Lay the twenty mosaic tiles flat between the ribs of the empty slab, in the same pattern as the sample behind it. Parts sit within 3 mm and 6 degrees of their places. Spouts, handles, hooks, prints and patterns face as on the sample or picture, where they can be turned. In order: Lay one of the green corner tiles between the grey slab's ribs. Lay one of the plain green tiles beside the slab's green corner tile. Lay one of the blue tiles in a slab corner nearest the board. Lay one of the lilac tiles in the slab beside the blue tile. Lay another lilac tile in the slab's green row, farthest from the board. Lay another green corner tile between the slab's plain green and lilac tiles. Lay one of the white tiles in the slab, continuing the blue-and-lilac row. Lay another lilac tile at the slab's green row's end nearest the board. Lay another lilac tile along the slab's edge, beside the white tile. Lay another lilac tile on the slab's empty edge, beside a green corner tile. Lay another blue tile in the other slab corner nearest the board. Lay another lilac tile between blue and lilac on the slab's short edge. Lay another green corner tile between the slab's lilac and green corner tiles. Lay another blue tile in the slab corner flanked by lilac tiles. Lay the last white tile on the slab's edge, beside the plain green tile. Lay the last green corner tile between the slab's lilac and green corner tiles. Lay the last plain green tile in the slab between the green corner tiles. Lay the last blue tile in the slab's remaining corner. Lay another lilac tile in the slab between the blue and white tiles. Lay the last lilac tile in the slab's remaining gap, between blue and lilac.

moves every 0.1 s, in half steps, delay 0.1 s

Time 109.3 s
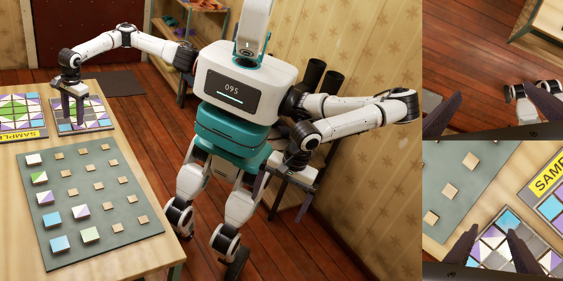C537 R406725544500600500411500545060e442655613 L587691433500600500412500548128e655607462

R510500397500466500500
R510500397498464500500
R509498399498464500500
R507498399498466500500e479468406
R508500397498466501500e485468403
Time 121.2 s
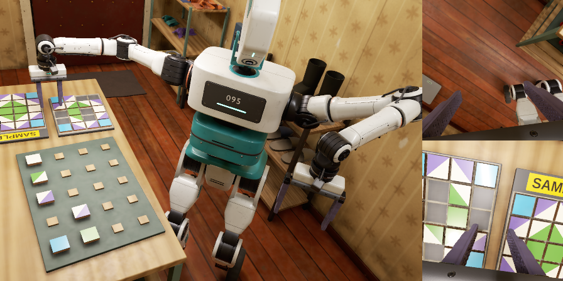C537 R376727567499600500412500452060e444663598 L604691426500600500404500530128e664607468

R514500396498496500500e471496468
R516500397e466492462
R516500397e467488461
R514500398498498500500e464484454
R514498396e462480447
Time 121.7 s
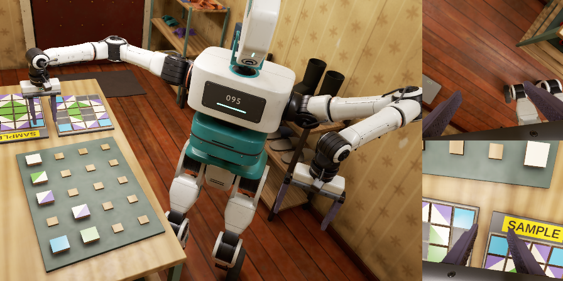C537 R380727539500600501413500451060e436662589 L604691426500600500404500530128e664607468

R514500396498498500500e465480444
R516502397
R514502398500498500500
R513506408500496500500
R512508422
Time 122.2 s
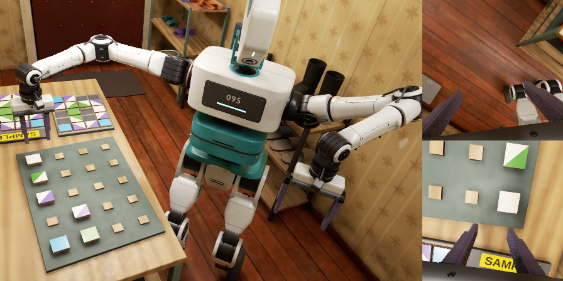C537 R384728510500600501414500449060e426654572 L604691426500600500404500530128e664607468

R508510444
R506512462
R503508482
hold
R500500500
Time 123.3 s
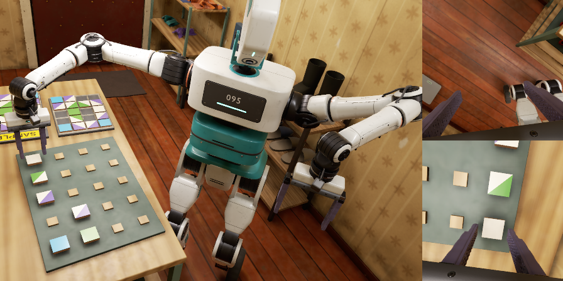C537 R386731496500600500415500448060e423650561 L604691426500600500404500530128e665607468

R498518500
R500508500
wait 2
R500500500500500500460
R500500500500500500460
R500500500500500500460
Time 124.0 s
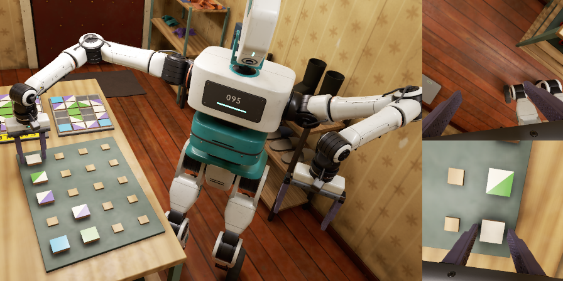C537 R385736496500600500415500448060e422650559 L604691426500600500404500530128e665607468

hold
R500500500500500500460
R500500500500500500490
R501494502500500500490
R500482506500500500490
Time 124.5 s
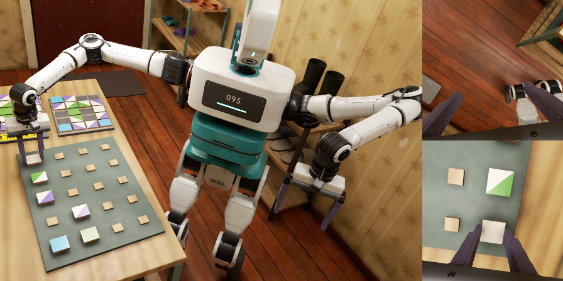C537 R385736496500600500415500448045e422650559 L604691426500600500404500530128e664607468

R499472520
R499468543
R499470568500502500500
R498478588e528534575
R497486600500502498500e535542575
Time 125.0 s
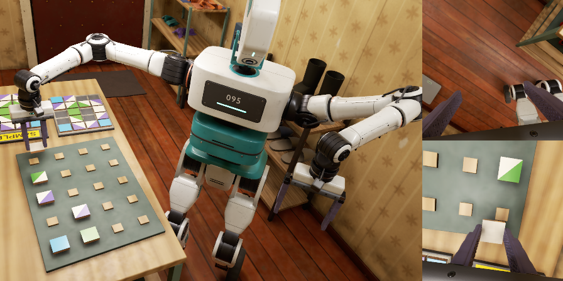C537 R385728508499600499414499449045e425653569 L604691426500600500404500530128e664607468

R499494603500504498500
R499498603502504500500
R498500605
R498500605502502500500e544522555
R498500605500504498500e547522551
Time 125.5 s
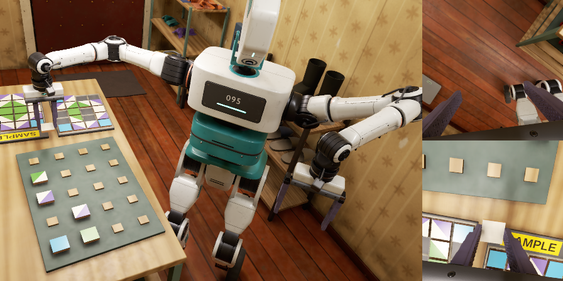C537 R385727537499600500413499451045e436662589 L604691426500600500404500530128e665607468

R497502602e542514544
R497506602502502500500e542510539
R498510597502502500500e539506535
R499514586502504500500e530504526
R498518565e522504518
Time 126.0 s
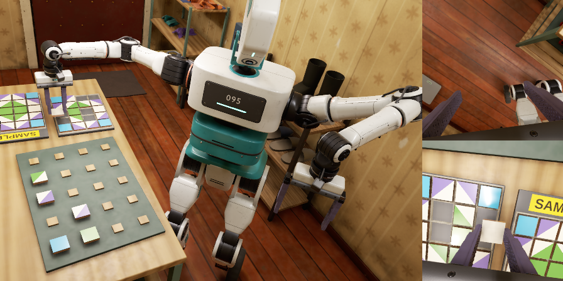C537 R384729564500600499412500453045e448666601 L604691426500600500404500530128e665607468

R499522543
R500518523500500500500
R500508508
hold
hold
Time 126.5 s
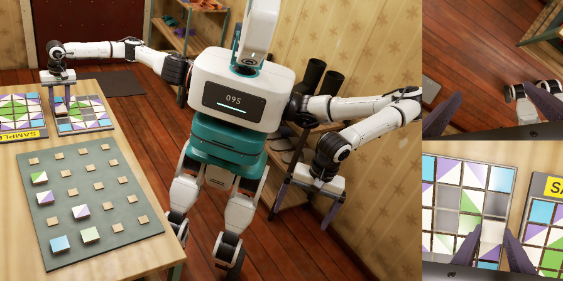C537 R384733573500600500411500454045e452667604 L604691426500600500404500530128e665607468

hold
hold
R499498498
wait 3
R500508500
R500516502
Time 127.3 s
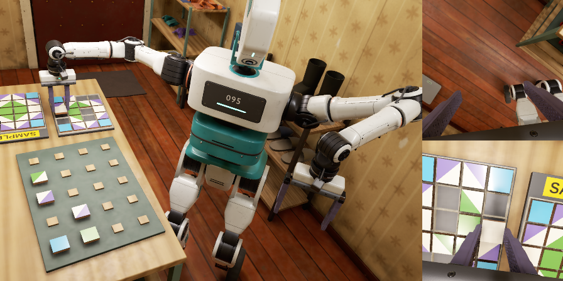C537 R384733572500600500411500454045e452666604 L604691426500600500404500530128e665607468

R500516502
R500512502
R500508500
R500506500500502500510
R500502500500502500509
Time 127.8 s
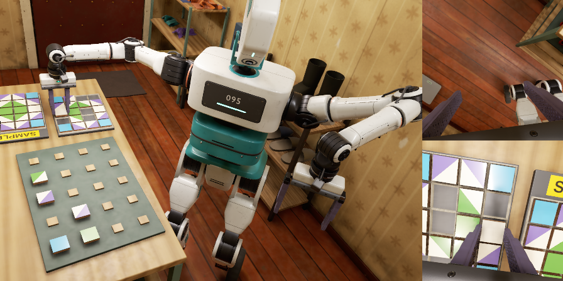C537 R384736573500600500411500454045e452667604 L604691426500600500404500530128e664607468

R500500500500500500500
hold
hold
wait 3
R500488498
R502476490500500500506e498498500
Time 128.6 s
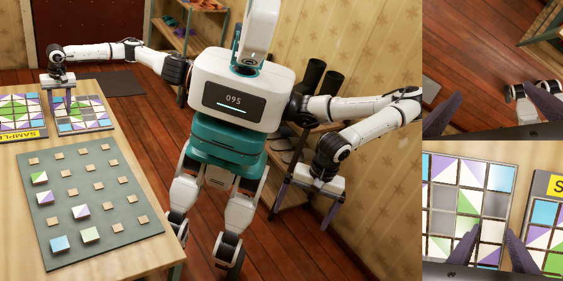C537 R384736573500600500411500454054e452667604 L604691426500600500404500530128e664607468

R506468468e491498494
R508468444500498500500e483496487
R510474422e476494481
R513480408500498500500e468496473
R515488401e463492468
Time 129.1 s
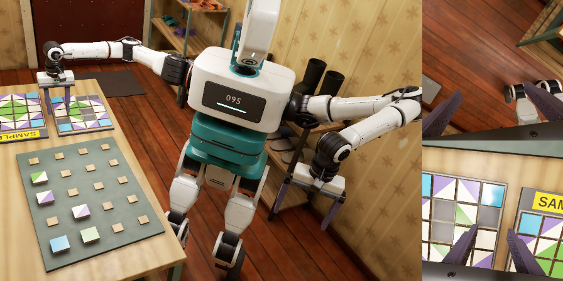C537 R385729561500600500411500454060e449666602 L604691426500600500404500530128e664607468

R515496399500498500500e460490463
R515500399e459490459
R515500399498498500500e458486454
R515500399498496500500e458486448
R515498399
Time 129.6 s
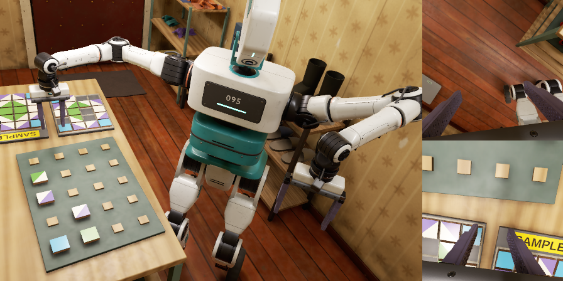C537 R390727534500600500412500452060e438663591 L604691426500600500404500530128e664608468

R515498399498498500500
R515500401
R515500401498498500500
R515500401
R515502399500496500500
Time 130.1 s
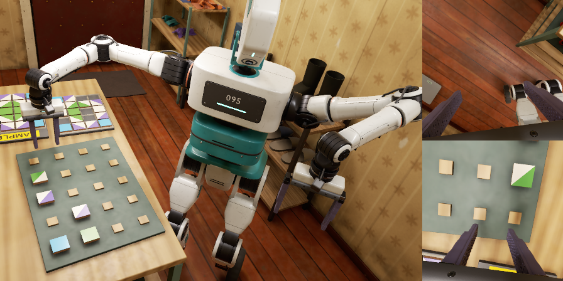C537 R394727506500600500413500450060e427655573 L604691426500600500404500530128e664607468

R515504401
R513506410
R511508424
R508510444498498501500e497484448
R506510462e499486465
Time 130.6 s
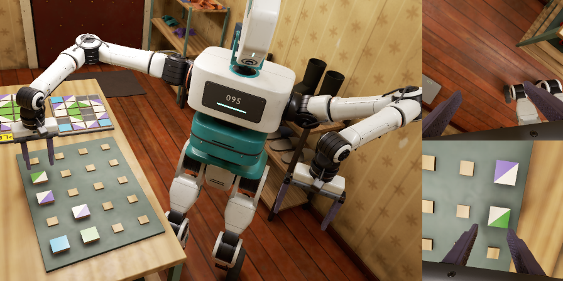C537 R398729480500600501414501449060e421647550 L604691426500600500404500530128e664607468

R503506482
hold
hold
R500500500
R500502498
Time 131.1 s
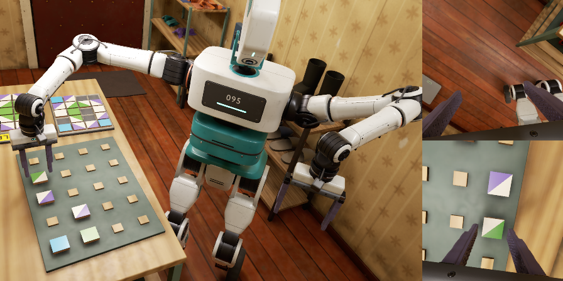C537 R399730475500600500414500448060e421645545 L604691426500600500404500530128e664607468

R498516500
R496530501
R498528501
R500518500
R500508500
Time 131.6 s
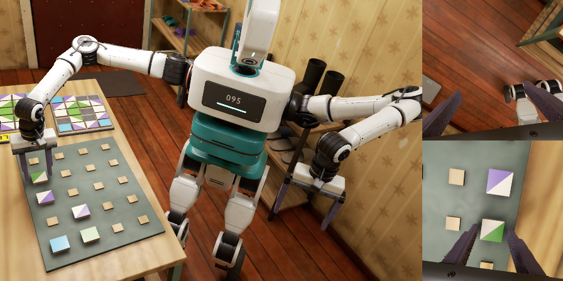C537 R398735475500600500415500448060e421646544 L604691426500600500404500530128e664607468

hold
hold
R500500500500500498460
R500500500500500498460
R500500498500500500460
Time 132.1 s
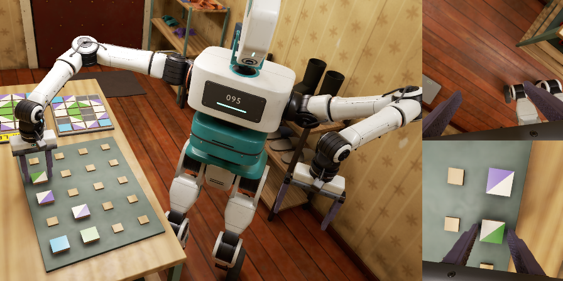C537 R398736475500600500415500448060e421646544 L604691426500600500404500530128e665607468

hold
hold
R500500500500500500460
R500498502500500500490
R501488504500500500490
R502476509500500500490
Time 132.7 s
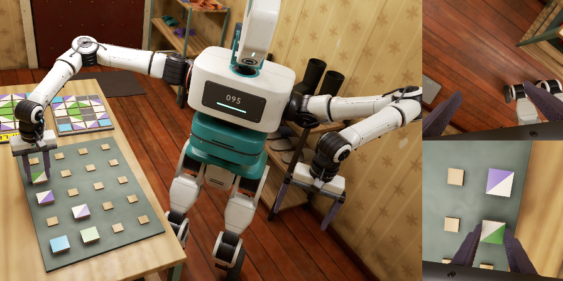C537 R398736475500600500415500448045e421646544 L604691426500600500404500530128e664607468

R505468530
R508468556
R513474580500502500500
R515482595
R516490601500502498500
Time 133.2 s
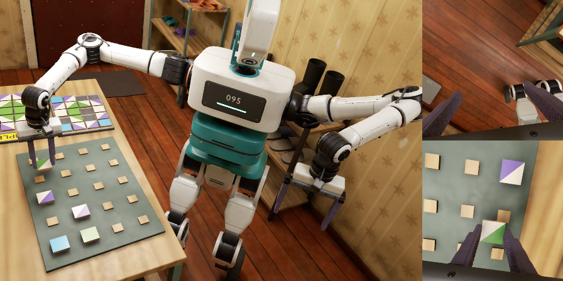C537 R400728487499600500414499448045e422649558 L604691426500600500405500530128e664607468

R516496601e537548596
R517498603502502499500e544552588
R517500601
R515502603502502500500
R515502603502502500500e562532574
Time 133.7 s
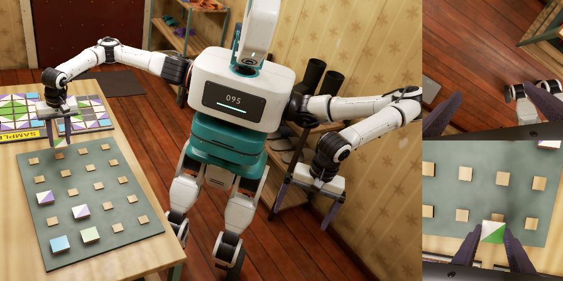C537 R404727515500600499413499450045e433662585 L604691426500600500404500530128e665607468

R517500601500502498500e567530569
R516500601500504498500e569520563
R515500603e569496561
R516500601e572480560
R517504601502502500500e571466553
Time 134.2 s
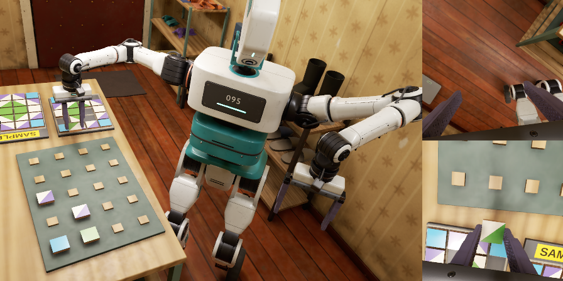C537 R409727543500600499412500452045e453667604 L604691426500600500404500530128e665607468

R516508599e573466547
R512512590e565480535
R512516575500502498500e551478525
R509520554e529446518
R504520532e512430511
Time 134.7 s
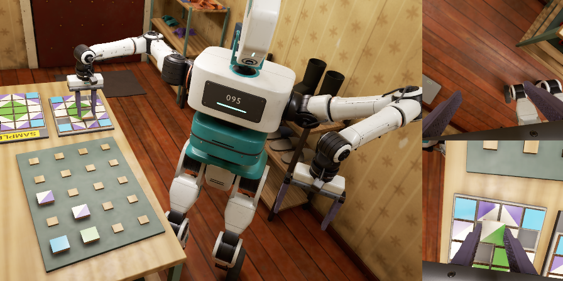C537 R413730568500600499412500453045e471660616 L604691426500600500404500530128e664607468

R502512515e501454502
Re501484502
hold
hold
R500508500500502500500e498494500
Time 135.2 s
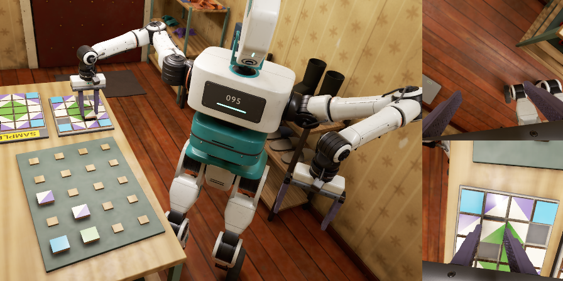C537 R413732573500600500411500454045e472650617 L604691426500600500404500530128e664607468

R500516500e496488499
R500516500e496486499
R500512500e496486499
R500508500e493482496
R498504500500500500510e493484496
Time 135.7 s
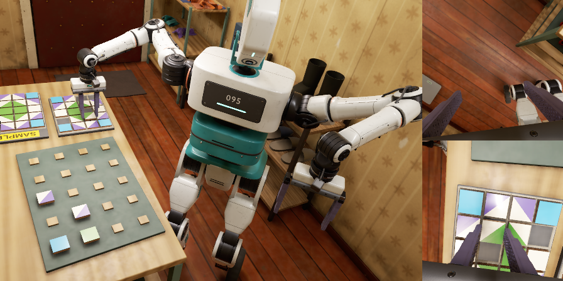C537 R413736573500600500411500454045e471647617 L604691426500600500404500530128e664607468

R499502498500500500509e498492500
hold
hold
R500502500500500500500
hold
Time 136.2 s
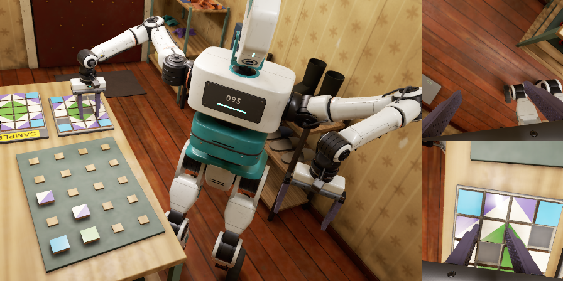C537 R413736573500600500411500454054e470645616 L604691426500600500404500530128e665608468

hold
hold
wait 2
R501488496
R501474490500500500506
R505466466
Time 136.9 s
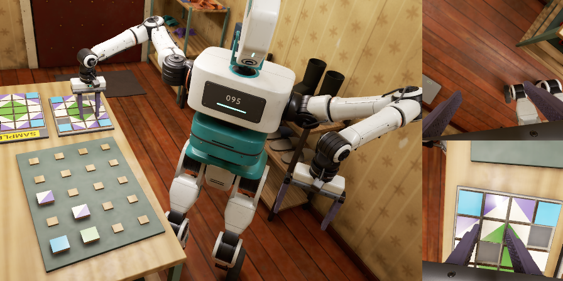C537 R413734572500600500411500454054e470645616 L604691426500600500404500530128e664608468

R511468441
R515474417500498500500e459500481
R517482399e445506474
R519490393500498500500e435504465
R521496392e427508455
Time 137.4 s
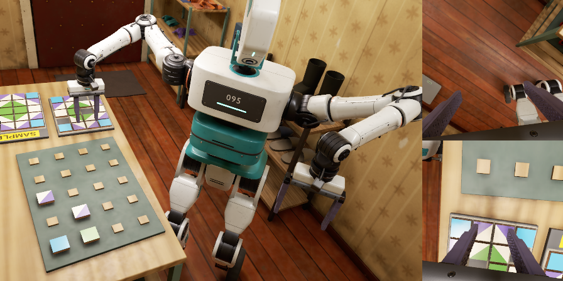C537 R417727552500600500411500454060e462643612 L604691426500600500404500530128e664607468

R521498392e425514448
R521500392498498500500e424512435
R523502392e426512427
R525500393e430516420
R523498392498498500500e435514415
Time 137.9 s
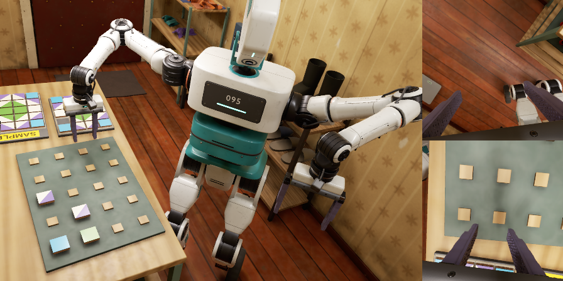C537 R423727522500600500412500452060e441646596 L604691426500600500404500530128e664608468

R525500393e439514406
R527500393500498500500e447514402
R527500393
R529500394
R531500394498498500500
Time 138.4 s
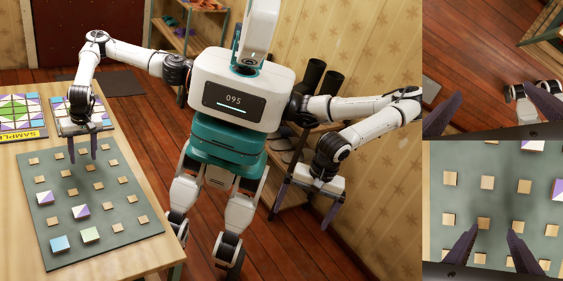C537 R431727492500600501413501451060e425650569 L604691426500600500404500530128e664607468

R533500395
R533500395498498501500
R533500395498498501500
R534500397
R536500398500498500500e516502395
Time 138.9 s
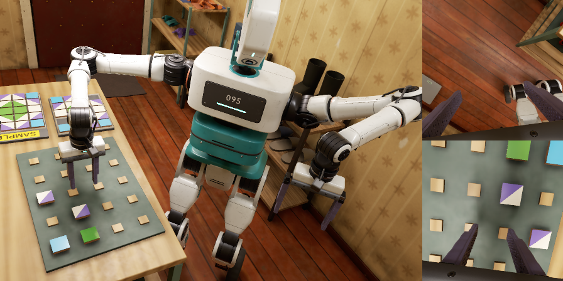C537 R440727463500600500413500450060e421654539 L604691426500600500404500530128e664607468

R537500396e524496397
R539500396498498501500e531500401
R540502401e539508405 Le500500500
R535504410498498500500e542506418
R530510423498498500500e544508426
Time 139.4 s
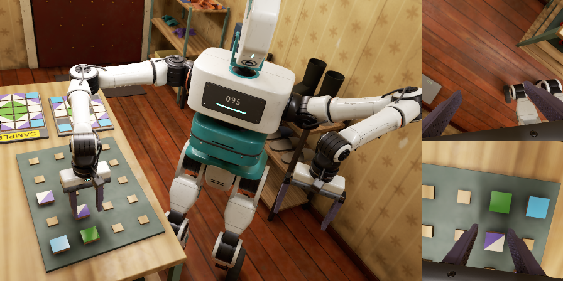C537 R451727435500600501414500449060e429655510 L604691426500600500405500530128e664608468

R523514442e533508451
R516514463
R506508483
R501500494
hold
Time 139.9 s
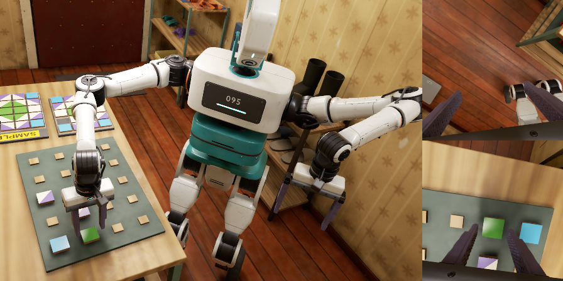C537 R455730424500600500415500448060e437656497 L604691426500600500405500530128e665608468

hold
hold
R498518500
R498532500
R500530502
R500518500
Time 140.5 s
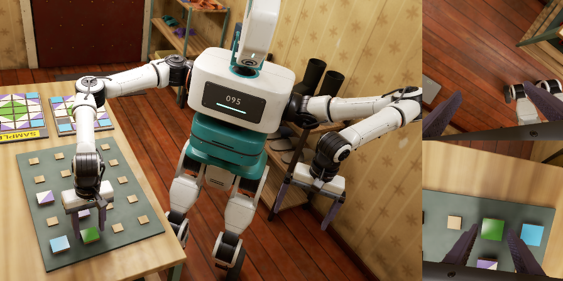C537 R455734424500600500415500448060e437658497 L604691426500600500404500530128e664608468

R502510500
hold
R500500500
R500500500500500500460
R500500500500500500460
R500500500500500500460
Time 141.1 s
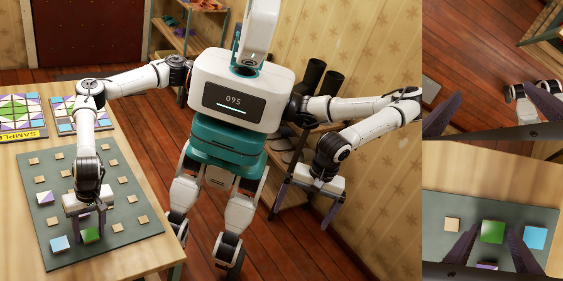C537 R455736424500600500415500448060e438659497 L604691426500600500404500530128e664608468

hold
R500500500500500500460
R500500500500500500490
R500498500500500500490
R499486504500500500490
R497472512
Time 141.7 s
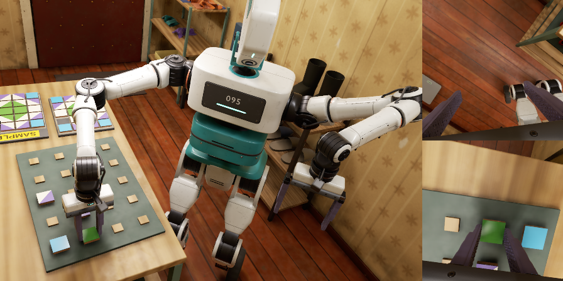C537 R455736424500600500415500448045e438659497 L604691426500600500404500530128e664608468

R488466532
R479468557
R471474581
R467482597
R465490605502502499500
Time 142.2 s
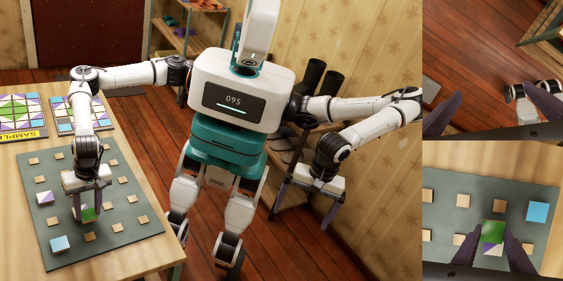C537 R450728439500600499415499448045e430655508 L604691426500600500405500530128e664608468

R467496607
R467500607
R465502607502502500500
R465502607
R467500605
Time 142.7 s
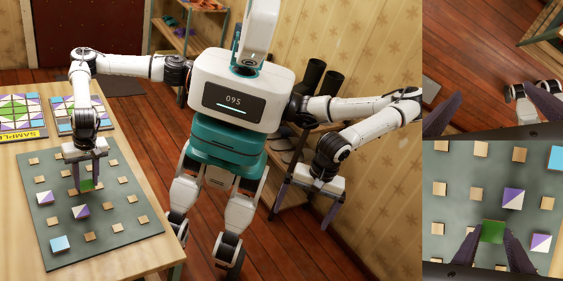C537 R440727468499600499414499449045e421654538 L604691426500600500404500530128e665608468

R467500605502502499500
R467500607
R468500608
R469500606
R469500606500502500500
